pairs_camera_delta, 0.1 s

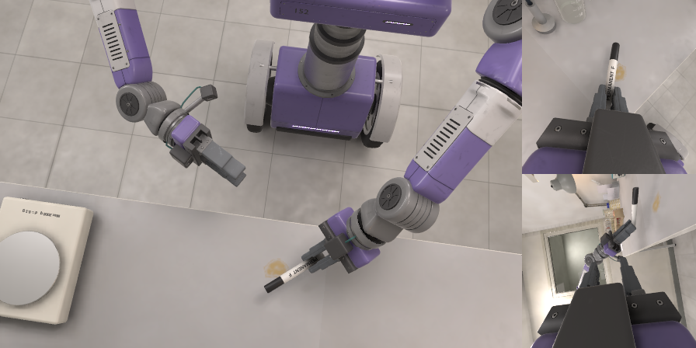R -44 -1 729, 79 60 -15, -2 26 97, 40. L 99 162 773, -55 51 66, -51 -83 22, 15. Camera 850, 0 -26 -97

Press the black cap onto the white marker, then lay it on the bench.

R: position x=-3 y=-15 z=+2 rotation rx=-0.1 ry=+0.0 rz=-0.3 | L: position x=-2 y=+24 z=+21 rotation rx=+0.0 ry=-1.1 rz=-5.3 grip=-15
